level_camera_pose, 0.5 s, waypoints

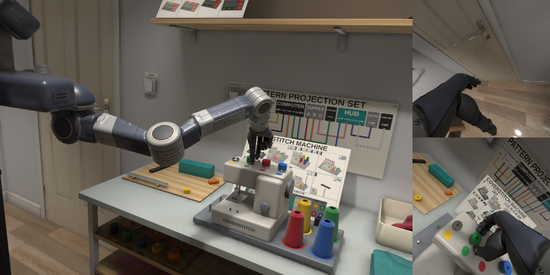R 185 329 1026, 0 100 0, 34 0 94, 28, tips 14 24 124, 24 67 125, 6 67 125, -10 40 66, -21 39 60. L -684 328 1449, 0 100 0, 17 0 -99, 96, tips 15 12 123, 21 -106 124, 4 -106 125, -13 -107 122, -28 -104 102. Base. Camera 579, 2 25 97, 100 -6 0
R546582507500600500534500594028t500500500i500500500m500500500r500500500l500500500 L329582612500600500517500401096t500500500i500500500m500500500r500500500l500500500 B500500500

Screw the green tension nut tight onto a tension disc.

R544582506500600500534500594006t503522493i498491497m499491496r500500497l500500497
